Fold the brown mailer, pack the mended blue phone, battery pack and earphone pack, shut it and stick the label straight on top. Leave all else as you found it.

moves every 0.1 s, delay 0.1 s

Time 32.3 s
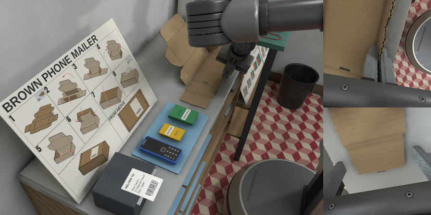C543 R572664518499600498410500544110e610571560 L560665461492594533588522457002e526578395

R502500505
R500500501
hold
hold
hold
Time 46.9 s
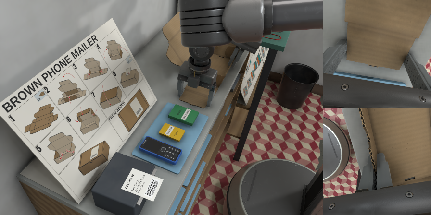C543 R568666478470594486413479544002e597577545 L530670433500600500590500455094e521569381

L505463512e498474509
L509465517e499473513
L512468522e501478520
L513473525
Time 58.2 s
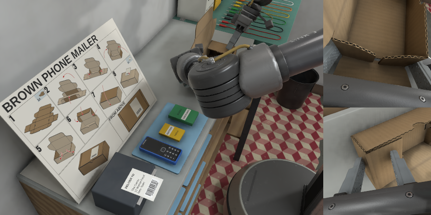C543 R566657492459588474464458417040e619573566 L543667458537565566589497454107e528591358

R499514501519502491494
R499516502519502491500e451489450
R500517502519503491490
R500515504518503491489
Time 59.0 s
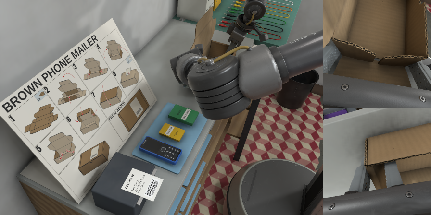C543 R567663494477597510455498411019e590566538 L543667458537565567589497454107e528591358

R501496503501500500491
hold
hold
L500501500
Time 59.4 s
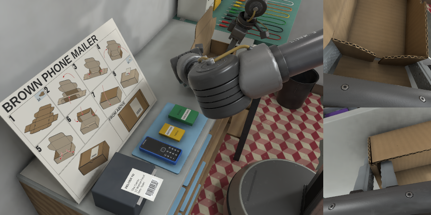C543 R567662495476597510455498411012e591565541 L543667458537565567589497454107e528591358

hold
hold
R499500500500500500495
hold
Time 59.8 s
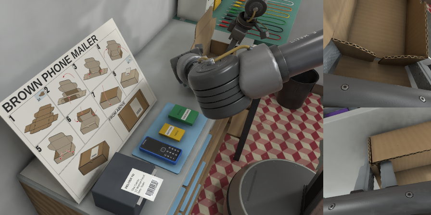C543 R567662495476597510455498411011e591565540 L543667458537565567589497454107e528591357

hold
R499506499500500500500
R499512499500500500500
R500516500501501499500
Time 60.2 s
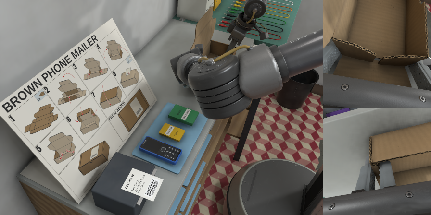C543 R567663495477597512455500410009e590566539 L543667458537565567589497454107e528591357

R500519500502501499500
R500518500
hold
R500507500499501499500
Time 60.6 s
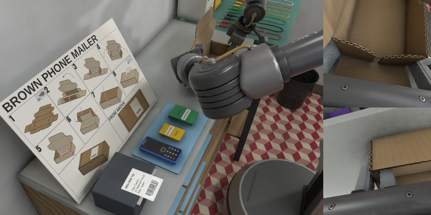C543 R567666495477596513456501410009e590568538 L543667458537565567589497454107e528591358

R500503499498501500515 L501501502501500499490
hold
R500502499 L500501502500500500500
R500501501 L500501501
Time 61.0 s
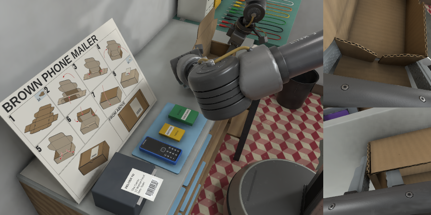C543 R567667495477597511455500411024e591569539 L543667458537564567589497454105e528592357

hold
hold
hold
R500485500
R500471500
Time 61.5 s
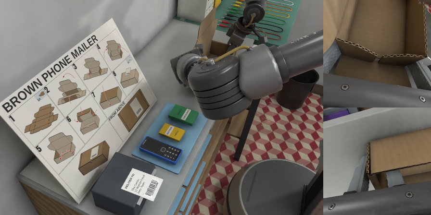C543 R567667495477597512455500411024e591569539 L543667458537564567589497454105e528591357

R500463501e497468503
R501467502e498470504
R502478505497499501500
R504493509495499502500
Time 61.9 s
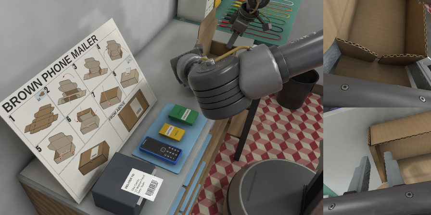C543 R567653495476597511455499411024e590558540 L543667458537564567589497454105e528591358

R504506509
R503512504
R500509500
R499503499
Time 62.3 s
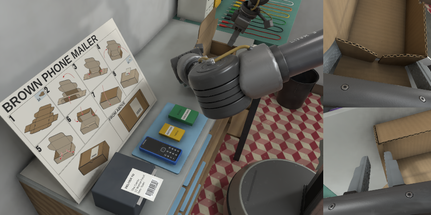C543 R569654498474596507456494410024e594559546 L543667459537564567589497454105e528592357

R500496500 L499501499500500500490
R501489503499501500500
R503488506495507501500
R505492508491513502503
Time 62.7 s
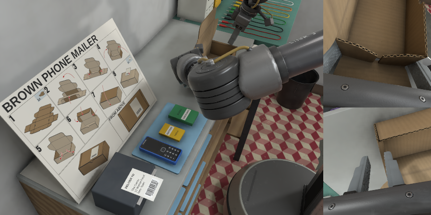C543 R569651498474596506455494411024e595558547 L543667459537564567589497454105e528592357

R506496509488516502500 L500501500
R505496510488516502505
R504496510488516502500
R504497509487517501500
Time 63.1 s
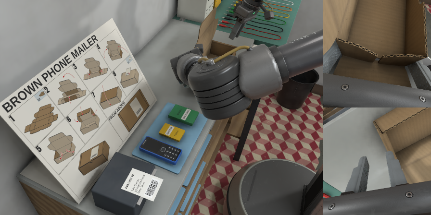C543 R571649502472596497437479425029e604558557 L543667459537564567589497454105e528592357

R502497509487516500500e530505524
R500497510486515499504e530502521
R498498511486515499500
R496499511486515498500
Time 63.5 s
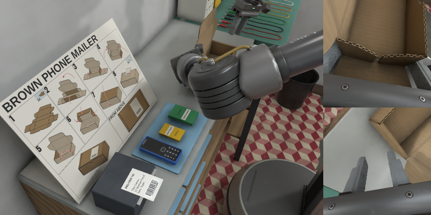C543 R572648506470594485422467446033e616560567 L543667459537564567589497454105e528591358

R495498511486515498500
R494498511485514497503
R493498511485514497500
R493499511485514496500
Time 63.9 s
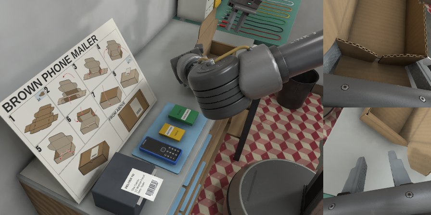C543 R570647510469591473412462471036e627563573 L543667459537564567589497454105e528591357

R493499510486514495500
R493499510486514495504
R491499510485513495500
R489499510485513494500
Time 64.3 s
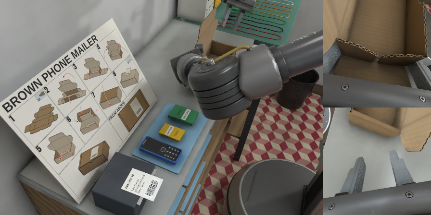C543 R567647515469587461406465497040e634565576 L543667459537564567589497454105e528591357

R485499509485513493500
R481499508486513493500
R480500507486513493500
R479499507486513492500
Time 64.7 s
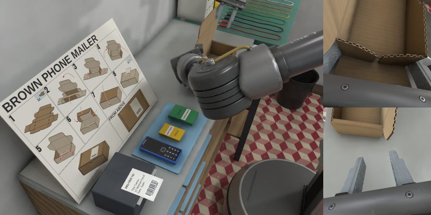C543 R560647518469580449405476521040e636568576 L543667459537564567589497454105e528591357

R478499507486512491500
R477499505487512491500
R475500494489510492500
R477500483491508494500e480507489
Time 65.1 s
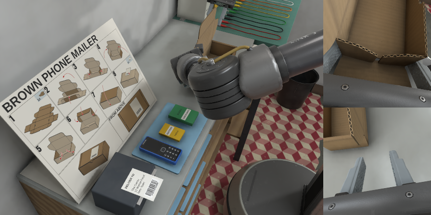C543 R551646521469574440409494540040e632572574 L543667459537564567589497454105e528591357

R493500480494505497500
R511499484498502499503
R520500483
R518500480
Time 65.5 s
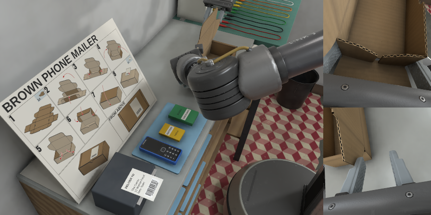C543 R550646513468571437411500545043e629574572 L543667458537564567588497453105e528592357

R510500474
R500500472500500500494
R492501472
R488502474500500500474
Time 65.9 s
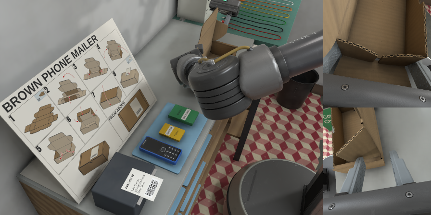C543 R553646503468571437411500545037e630576572 L543667458537564567589497454105e528592357

R486503479
R487503484499500501485
R491502490
R495501494
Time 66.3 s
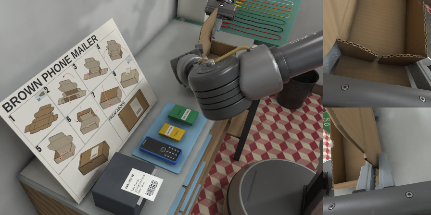C543 R548647496468571437411500545007e624579568 L543667458537564567589497454105e528592357

hold
R498500499500500500500
hold
hold
R499500499500500500540
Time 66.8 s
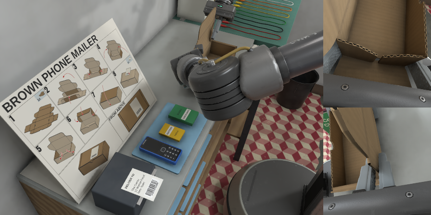C543 R547647495468571437411500545007e623579567 L543667458537564568589497454105e529592357

R499500499500500500540
R499500499500500500540
R499501500500501500540
R499501501500501500540
R500500501500500500540
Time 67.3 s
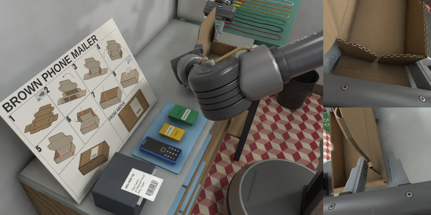C543 R547647495468571437411500545040e622579567 L543667458536564567589497455105e528592357

hold
hold
hold
hold
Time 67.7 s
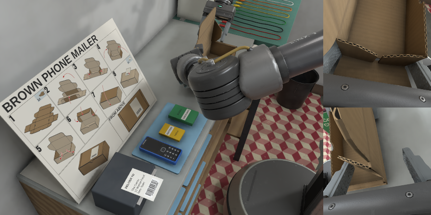C543 R547647495468571437411500545080e622579567 L543667458537565567589497454105e528591357

R506499506e506495505
R517497515
R523497517498500499515
R522500508493500497500
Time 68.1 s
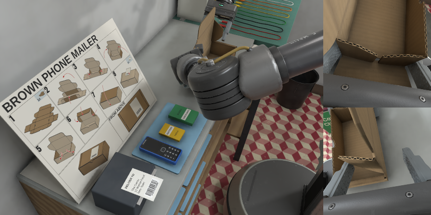C543 R550647498468571437411500545080e625578569 L543667458537564567589497454105e528591357

R518503499490501495530
R516504495489501494500
R512508494490500494500
R505517493493500494500
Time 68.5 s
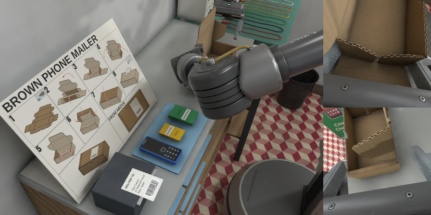C543 R558647499471565430412510545110e632580572 L543667459537565567589497454105e528591357

R501519493496500495500
R502511494
R506503496
R508500496
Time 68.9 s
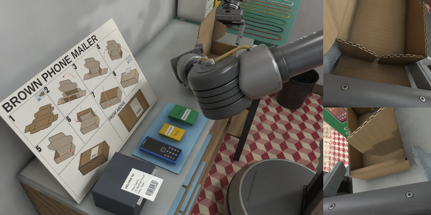C543 R560653496476561425412519544110e631585570 L543667459537564567589497454105e528591357

R507502496502500504500
R504507497505500510500
R500513497507500512500
R497519496505500510500
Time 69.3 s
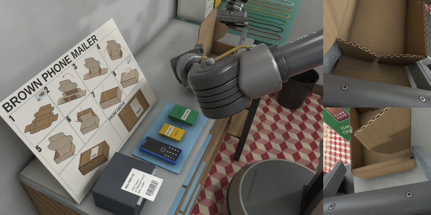C543 R562654495471562427412512545110e635586571 L543667458538565566588497453105e528591358

R494522495503499506500e495511493
R493523493
R494518493501500501500
R497510497
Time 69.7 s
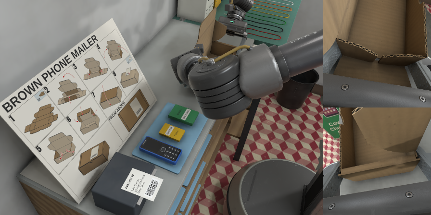C543 R560662493465563430411500545110e634590569 L543667458537564567589497454105e528591358

hold
hold
R500500500500500500487 L499501500500500500510
hold
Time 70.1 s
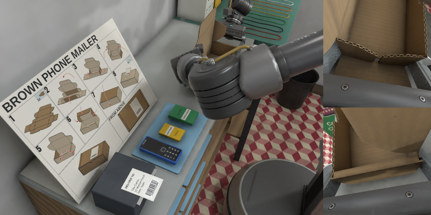C543 R560665492465563431411500545110e633592568 L543667459537564567589497454105e528591358

hold
hold
hold
hold
R500500500500500500490 L492488485499499502500
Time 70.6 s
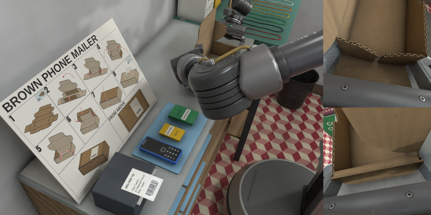C543 R560665492465563431411500545105e633592568 L543667458537564567589497454110e528591357

R500500500501500499500 L485474471497499505500
L483462466496501509500e493462468
R500501499502500499500 L487461470495504511494e493459476
R501502500502500499500 L490465474496508513500
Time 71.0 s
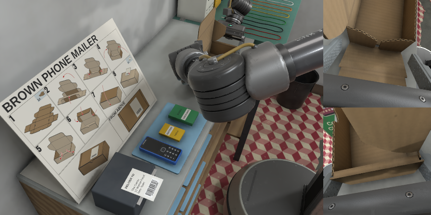C543 R559664492465563431411500545104e633592568 L538659449532569565589502454110e527583348

R501502501503500499500 L493472479498511515490
R501502501503500498500 L494481481499512515500
L494487481500513515487
R500502500503500498500 L495492482500513515500
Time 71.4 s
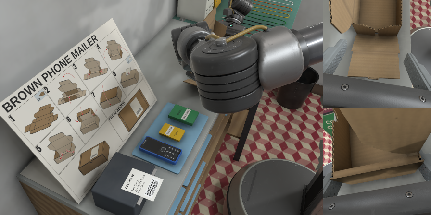C543 R560665492465565432411500545104e633591567 L535647440525577559580517443095e526571341

R500502500503500498500 L495494483499513515487
R500502500504500498500 L495495484499513515500
L495496484499513514487
L495497484498513514500
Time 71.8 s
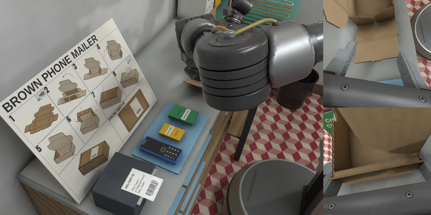C543 R560665492466566433411500545104e632591567 L533644433519582554563533430069e527566337

R500502500 L495497484498513514489
L495498485498514514500
L497499486498514513493
L497502488498514513500
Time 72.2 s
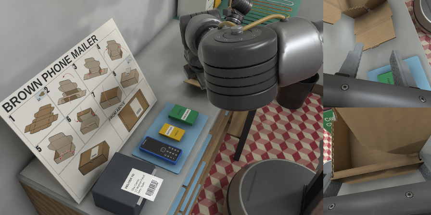C543 R560665492466567433411500545104e632591567 L531643426512586550541541419045e527562334

L497505489498514513496e500493499
L497508491498514513500e500498501
L498510493498515513496e500502502
L499512494498515512500e500505502
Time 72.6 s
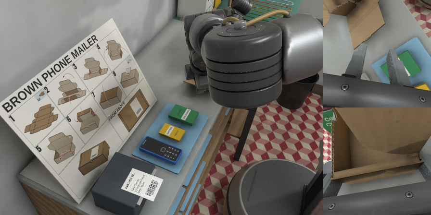C543 R560665492466567433411500545104e632591567 L530645422505589545516544412034e528560333

L500513495497515512497e498503504
L500514496497515512500
L499514497497515512500
L500517498498515511500
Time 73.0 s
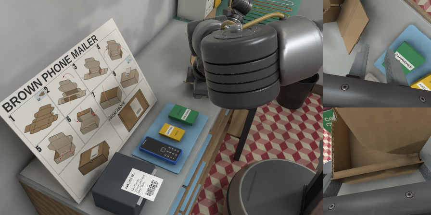C543 R560665492466567433411500545104e632591567 L529650420499591542489541410027e527562334

L500519499498515511500
L501522501497516511500
L502521504498515510504
L507512514502510505500
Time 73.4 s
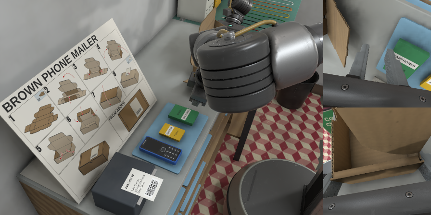C543 R560665492466567434411500545104e632591567 L530657419493592539463534414027e527566336

L512500523507504500514
L514490528512502495500
L514485527515502493510
L514484527515502493500e504506493
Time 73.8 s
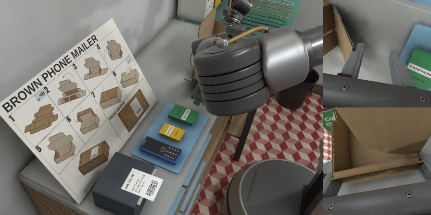C543 R560665492466567433411500545104e632591567 L534659427495588547454540421040e527571338

L515486528514502493505e502506499
L516488530513502494500
L516490531511502495500
L516492531508501496500
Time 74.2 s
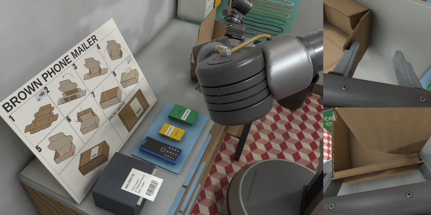C543 R560665493466567434411500545104e632591567 L539653438504577564457559432056e528573337

L515496530505501497495
L515503530500500500500
R500501500502500499510 L514509527495500502495
R500501500502500499503 L510512519489499505500
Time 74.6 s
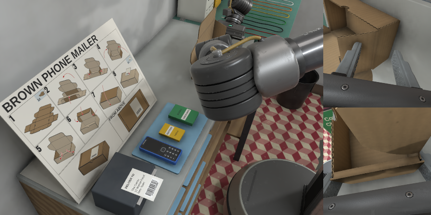C543 R560665492466567434411500545104e632591567 L545652450508572569458565436050e526578345

R500501499 L504514509484498507496e488488549
L501513502482497509500e490484553
L500512499481497509496e493481559
L499512499481497509500
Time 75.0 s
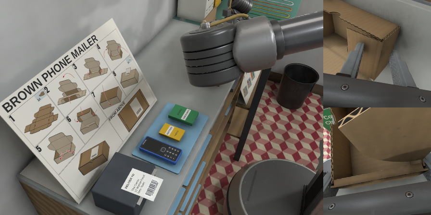C543 R560665492467568435411500545107e631591567 L548656456500584554455548425043e522575364

L499512499481497510495
L499514498480497510500
L498516497480498510489
L497514496480497509500
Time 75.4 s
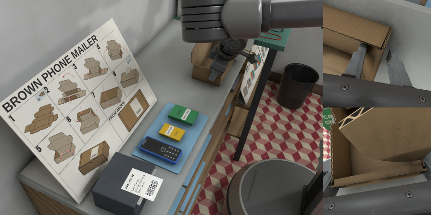C543 R560665492467568435411500545107e631591567 L548661455486594531454522414034e522569389

L497510495483497508490
L497502493491499504490
L496499491500500500490
L496496492502500499490
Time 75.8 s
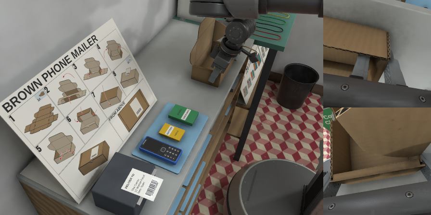C543 R560665493467568435411500545107e631591567 L547664454477597511455500411020e527568407

L498495496501500500492
hold
hold
hold
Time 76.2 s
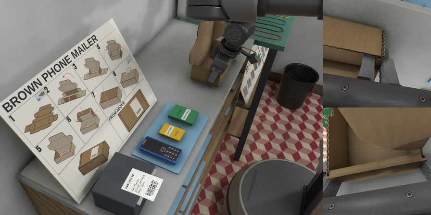C543 R559665492467568435411500545107e631591567 L546663452477596514455502411009e526567403

hold
R499500499
hold
L500500500
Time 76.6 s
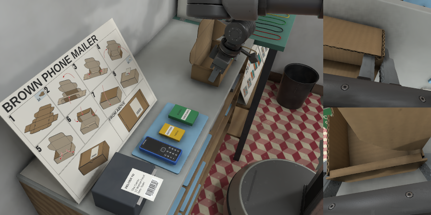C543 R560665492467568435411500545107e631591567 L546663452477596513455502411009e526567403

L500506500499500500500
L500512500498500501500
L500515499497500501500
L500518499497499501500
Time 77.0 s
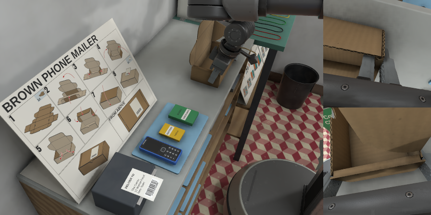C543 R560665492467568435411500545108e631591567 L546664453477597512455500411009e526568404

L500516498
L499511498499500500497
L499506498501500499500
R499500500500500500489 L499502498501500499514
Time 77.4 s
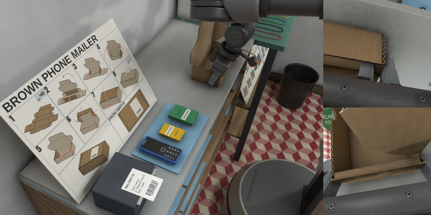C543 R560665492467568435411500545107e631591567 L546667453476597511455499411010e527570406

L499501498
Le500497501
L500500500500499500500
L500499500
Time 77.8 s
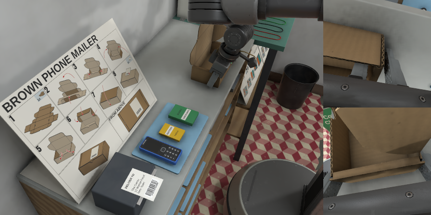C543 R560665492467568435411500545105e631591567 L546667452477597512455500411024e527570405

L500500500
hold
hold
hold
L500485500
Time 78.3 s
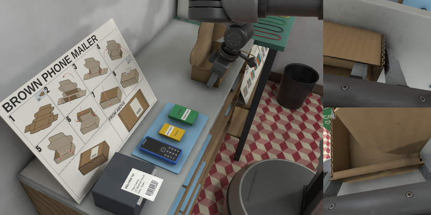C543 R560665492467568435411500545105e631590567 L546667452477597512455500411024e527569405

L500471500
L500463500
L500465499e497466502
L498478494502501499500e495475491
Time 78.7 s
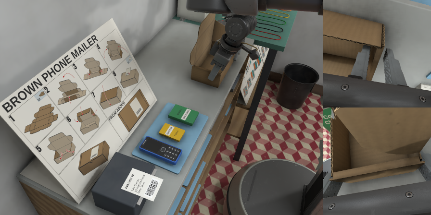C543 R560665492467568435411500545105e631591567 L546658452477597512455500411024e526562405

L495492491504501498500
L496506491504500498500
L498512496502500499500
L500510499
